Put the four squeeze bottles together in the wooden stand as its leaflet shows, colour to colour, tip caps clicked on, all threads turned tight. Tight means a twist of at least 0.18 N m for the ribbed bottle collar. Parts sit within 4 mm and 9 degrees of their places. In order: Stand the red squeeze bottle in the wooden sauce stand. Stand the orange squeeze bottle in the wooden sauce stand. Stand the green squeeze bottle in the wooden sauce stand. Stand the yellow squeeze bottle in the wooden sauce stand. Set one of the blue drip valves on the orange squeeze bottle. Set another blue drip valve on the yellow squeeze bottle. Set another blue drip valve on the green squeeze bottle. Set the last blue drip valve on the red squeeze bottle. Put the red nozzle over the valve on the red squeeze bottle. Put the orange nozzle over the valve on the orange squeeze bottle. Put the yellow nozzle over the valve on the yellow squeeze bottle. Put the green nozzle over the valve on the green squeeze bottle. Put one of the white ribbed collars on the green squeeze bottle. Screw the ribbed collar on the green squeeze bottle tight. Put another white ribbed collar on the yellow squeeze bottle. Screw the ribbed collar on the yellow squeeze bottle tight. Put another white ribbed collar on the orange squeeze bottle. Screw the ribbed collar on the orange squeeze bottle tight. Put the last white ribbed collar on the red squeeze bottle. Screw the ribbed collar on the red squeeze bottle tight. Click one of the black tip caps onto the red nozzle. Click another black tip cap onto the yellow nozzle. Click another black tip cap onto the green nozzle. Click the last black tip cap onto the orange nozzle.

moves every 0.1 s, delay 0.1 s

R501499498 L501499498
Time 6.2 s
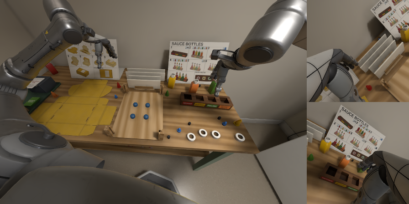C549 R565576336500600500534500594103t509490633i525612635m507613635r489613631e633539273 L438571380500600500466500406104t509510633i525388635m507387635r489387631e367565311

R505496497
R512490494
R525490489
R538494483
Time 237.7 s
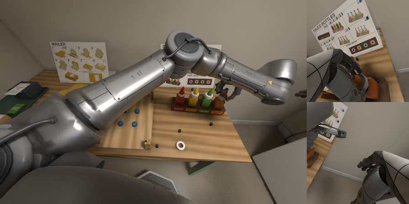C549 R641576306500600500534500594103t509490633i525612635m506613635r489613631e645527196 L595605348500600500535500406044t514479634i526420636m506419635r489457571e515538321

Lt501495500i500506500m500504500
L498499499500501500500t500501500i500503500m500504500
Lt500497499m500501500
L498499499500503500500t501488498i499506499m500503499r500500498
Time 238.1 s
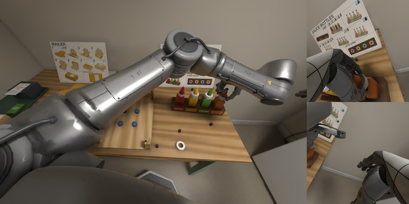C549 R641576306500600500534500594103t509490633i525612635m506613635r489613631e645527196 L596605348500600500533500406038t514478634i526424636m507423635r489457571e515538322

L498499499500516500500t502480496i499509498m500506498r500500497
L498499500500531500500t502479495i499511497m499508497r500500497e475490521
L498499500500544499500t502479495i499512497m499510497r500500497
L498499500499553499500t502479495r500500497e457492532
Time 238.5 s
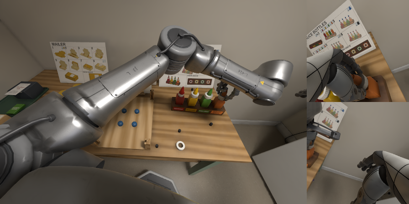C549 R641576306500600500534500594103t509490633i525612635m506613635r489613631e645527196 L595605348499600500503500400034t514475634i526425636m507424635r489456568e506534330

L497499500499557499500t501479495r500500497
L497499500499557500500t501479495r500500497
L498499500499557499500t501479495r500499497e463506522
L498500500499557499500t501479495r500499497
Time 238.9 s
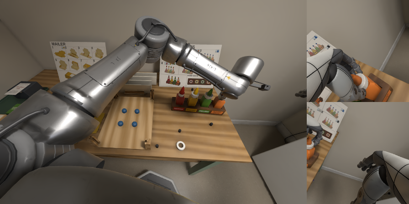C549 R641576306500600500534500594103t509490633i525612635m506613635r489613631e645527196 L596605348498600500424499435034t514475634i526425636m506424635r489456564e489534341

L498499500499551498500t501479495e483498508
L498499501499545498500t501479495r500499498
L499499501500541499500t501479495
L499499501500541500500t501479495r500499499e506537503
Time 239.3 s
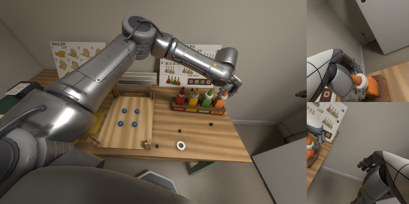C549 R641576306500600500534500594103t509490633i525612635m506613635r489613631e645527196 L596605348499600501400499490034t514475634i526425636m506424635r489455561e484535343

L499499501499542500500t501479495i498512497r500499499
L498500500498542500500t501479494
L498500499499542500500t501479494
L499499498499537500500t501479494
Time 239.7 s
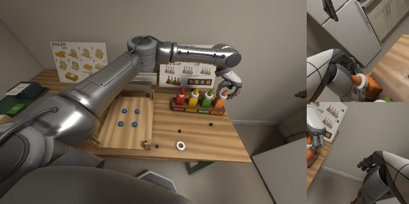C549 R641577306500600500534500594103t509490633i525612635m506613635r489613631e645527195 L596605349500600500412500547034t514475634i526425636m506424635r489454560e492550341

L499500498499528500500t501479495
L498500498500518500500t500479495
Lt500479495m501508498
Lt500479494
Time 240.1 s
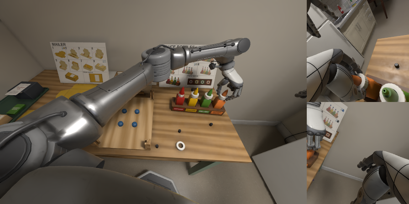C549 R641577306500600500534500594103t509490633i525612635m506613635r489613631e645527196 L596605349501600500434500575034t514475634i525425636m506424635r489454560e501552335

L498499499500500501500t500479494
Lt500482496i499510498m500507498
Lt499485497m499506498
Lt499486497i499509498
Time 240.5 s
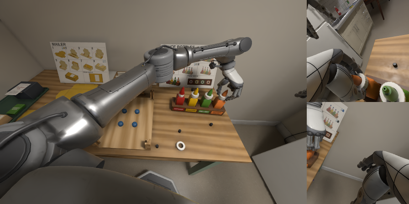C549 R641577306500600500534500594103t509490633i525612635m506613635r489613631e645527196 L596605349500600500434500575034t514475634i526425636m507424635r489454560e502552334

Lt499485497
Lt500492498i499504499m500503499
L498500499500498500500t500499500i500499500m501500500
L498500499500497500500t500501500m501499500
Li500499500m500499500
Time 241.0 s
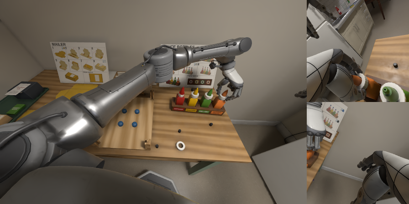C549 R641577306500600500534500594103t509490633i525612635m506613635r489613631e645527196 L596605349500600500433500574037t514477634i526424636m507423635r489454560e502552335

L498499499500491500500m500499500
L498499499501476500500t500501500i500499500m500499500e473494518
L497498500501464500500t499504500i500496500m500497500
L497498499500457499500i500496500e466473518
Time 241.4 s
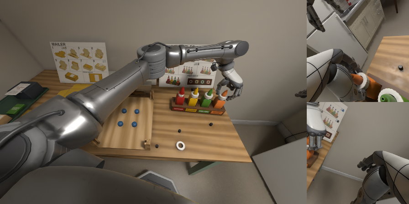C549 R641576305500600500534500594103t509490633i525612635m506613635r489613631e645527196 L595605349498600501414498551041t514478634i526421636m507421635r489454560e491548341

L498498498500455498500t500502500
L498499497500457498500r500501504e488454500
L499499497500460498500t500499500r500501506e496463495
L499499498500460499500i500501500r500501506e499489498
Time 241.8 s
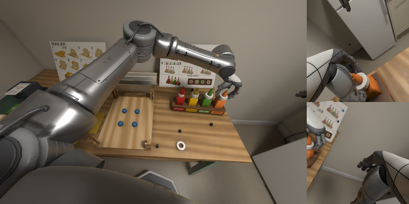C549 R641576305500600500534500594103t509490633i525612635m506613635r489613631e645527196 L596605348499600500401499485045t514480634i526419636m507419635r489455565e485532343

L498499498500454499500t500499500r500501506e505509500
L498499500501446499500r500501505
L500498499502443499500r500501504
L501498498501443500500e541498477
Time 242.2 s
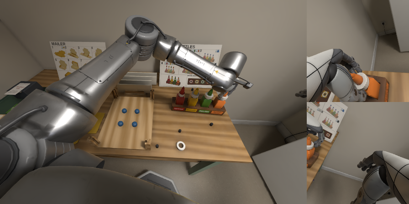C549 R641576305500600500534500594103t509490633i525612635m506613635r489613631e645527195 L595605348500600499431499428044t514480634i526419636m507419635r489456570e490534340

L501498498501443501500
L500498499501444501500
L499498499502450501500
L498499499502457501500e541509466
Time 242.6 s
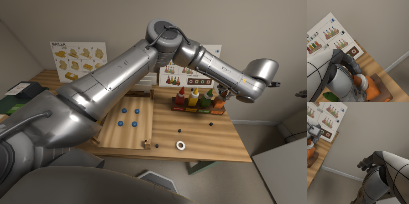C549 R641576306500600500534500594103t509490633i525612635m506613635r489613631e645527196 L596605349501600499502499400044t514480634i526420636m507419635r489456571e507535329

L498498498501468501500e534503469
L498498498501478501500
L498498498501489501500
L498499499500496501500
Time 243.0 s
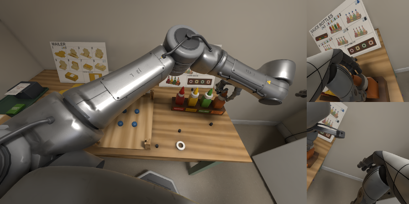C549 R641576306500600500534500594103t509490633i525612635m506613635r489613631e645527196 L596605348500600500536500407044t514480634i526420636m507419635r489456571e515536321

hold
hold
hold
hold
L498498500
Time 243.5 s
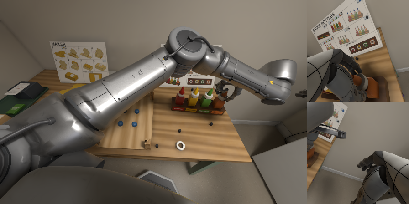C549 R641576306500600500534500594103t509490633i525612635m506613635r489613631e645527196 L596605348500600500536500407044t514480634i526420636m507419635r489456571e516536320

hold
L499498500
hold
hold
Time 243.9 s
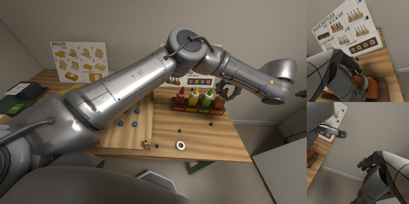C549 R641576306500600500534500594103t509490633i525612635m506613635r489613631e645527196 L596605348500600500536500407044t514480634i526420636m507419635r489456571e516536320

Lt500499500i500502500
L498499499500502500500t501496500i500505500m500504500
L498499500500503500500t501495500i500507500m500505500
Lt501495500i500507500m500505500
L498499499t500501500i500507500m500502500
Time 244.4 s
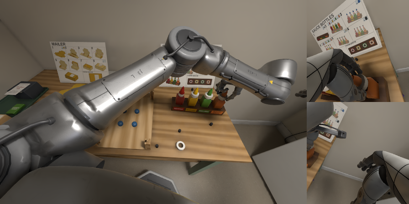C549 R641576306500600500534500594103t509490633i525612635m506613635r489613631e645527196 L596605349500600500533500406037t514477634i526425636m507423635r489456571e516536321

L498499499501501500500t500495499i499503499
L498499499501504500500t501486497i499505498m499505498r500500498
L498499499500516500500t502478495i498508497m499508497r500500497
L498499499500531499500t502478495i499510497m499509497r500500497
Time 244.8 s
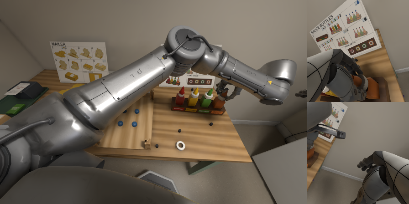C549 R641576306500600500534500594103t509490633i525612635m506613635r489613631e645527196 L596605348499600500529501404035t514476634i526426636m507424635r489456570e513535323

L497499500499544499500t502479495i499511497m500509497r500500497e465488529
L497499500499553500500t501480495r500500497
L497499500499556500500t501479495m500509497r500500497
L498499500499557499500t501479495r500500497e457503528
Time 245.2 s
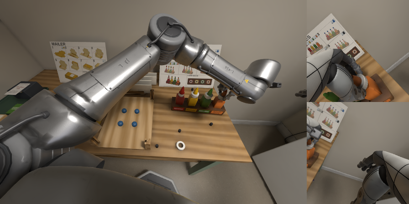C549 R641576306500600500534500594103t509490633i525612635m506613635r489613631e645527196 L596605348499600500465500406034t514475634i526427635m507424635r489456566e497531335

L498499500499558499500t501479495r500499497
L498499500499556499500t501479495r500499497e471504516
L498499500499550498500t501479495e483498508
L498499501499543498500t501479495r500499498
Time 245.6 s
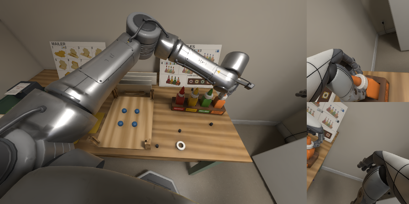C549 R641576306500600500534500594103t509490633i525612635m506613635r489613631e645527196 L596605348499600500405499468034t514475634i526427635m507424635r489455562e486531342

L498499501499540499500t501479495
L499499501499540500500t501479495r500499499e504539505
L499499501499540500500t501479495r499499499
L498499500499541499500t501479495
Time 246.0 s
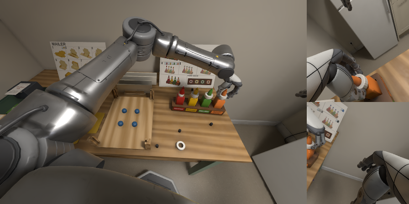C549 R641576306500600500534500594103t509490633i525612635m506613635r489613631e645527196 L596605349499600501401499517034t514476634i526427635m507424635r489454561e486542344

L499499500499541499500t501479495
L499500499499538500500t501479495
L499500498500530501500t501479495
L498500498500520501500t501479495
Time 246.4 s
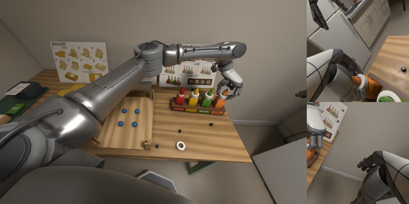C549 R641576305500600500534500594103t509490633i525612635m506613635r489613631e645527196 L596605349500600500428500569034t514476634i526427635m507424635r488454560e499551337

L497500498500510500500t501479495
Lt501479495
Lt501479495
Lt501479495
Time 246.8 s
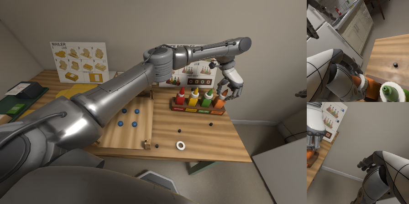C549 R641576306500600500534500594103t509490633i525612635m506613635r489613631e645527196 L596605349501600500434500575034t514476634i526427635m507424635r488454560e502551334

Lt501479495
Lt500487498i499506499m500505499
L498499499500498500500t500498500i500501500m500501500
L498499499500497500500t500501500i500499500m500499500
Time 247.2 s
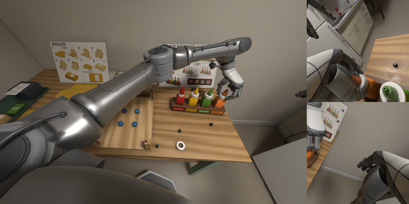C549 R641576306500600500534500594103t509490633i525612635m506613635r489613631e645527196 L596605349500600500434500575034t514476634i526427635m507424635r488454560e502551335

hold
L498500499500493500500i500499500m500499500
Re501502501 L499499500500479500500t500500499i500499500m500499500e478495514
L498499500500466500500t500503500i500496500m500496500
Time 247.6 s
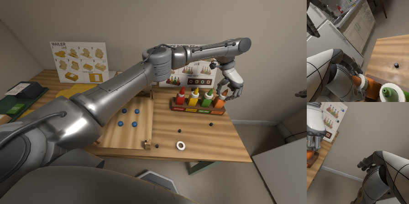C549 R641576306500600500534500594103t509490633i525612635m506613635r489613631e645527196 L596605349500600500427500569038t514478634i527425635m507423635r488454560e496551338

L497498499501459499500t499504500i500496500m500497500e464472518
L497498498500456499500t500503500m500499500
L498498497500457499500t500501500
L499498497500459498500t500499500
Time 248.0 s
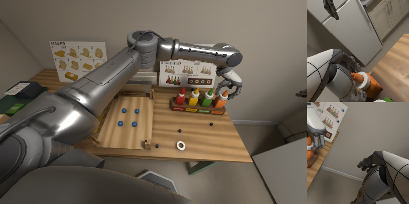C549 R641575305500600500534500594103t509490633i525612635m506613635r489613631e645527195 L596605349498600500401499517045t513481634i527420636m507420635r488454560e486535343

L499499497500460499500r500501502e500479496
L498499498500455499500i499499500m500499500r500501505e506500498
L499499499501447499500t500499500r501503507
L500499499501443499500r501502507
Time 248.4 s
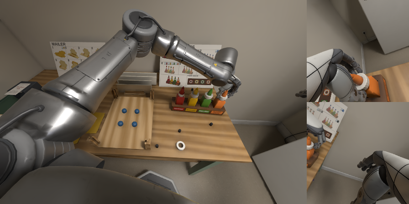C549 R641576306500600500534500594103t509490633i525612635m506613635r489613631e645527196 L595605349499600499416499446044t514480634i526420636m507420635r489455565e487531341

L501498498501443499500t500499500r501501506
L500498498502443500500r500500504e545500472
L499498498502444501500
L499498499501449501500
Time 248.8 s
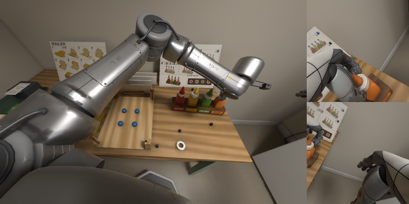C549 R641576306500600500534500594103t509490633i525612635m506613635r489613631e645527196 L596605349501600499481499402044t514480634i526420636m507419635r489457571e502531332

L499499499501456501500e541512467
L498499499501466501500
L498498498501476501500
L498498498500486501500
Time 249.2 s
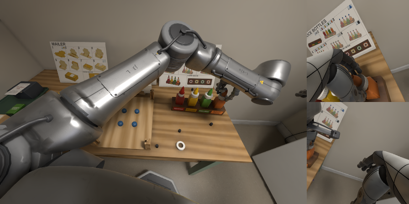C549 R641576306500600500534500594103t509490633i525612635m506613635r489613631e645527196 L595605349501600500531499405044t514480634i526420636m507419635r489457571e514535322

hold
hold
L499499499501502501500t500498500i500502500m500501500
L499499499501503500500t501495500i500505500m500505500
